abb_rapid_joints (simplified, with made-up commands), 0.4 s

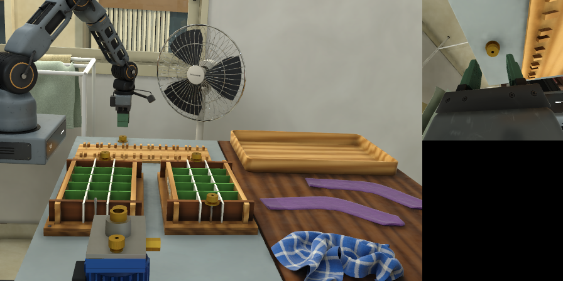R joints -47 37 108 0 36 46, 359 323 75, 0 -1 -100, 3 -100 1, 50. Torso joints 502. Base. Camera 534 -1605 563, 8 96 -27, 100 -6 7
MoveAbsJ [-47.3,36.6,107.8,-0.5,36.1,45.7], v10, fine, tool0;
g_MoveTo 49.7;
Set_torso [502.4];
Set_base [0.0,0.0,0.0];

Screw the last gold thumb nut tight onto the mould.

MoveAbsJ [-47.2,39.2,107.7,-0.4,33.4,45.8], v50, fine, tool0;
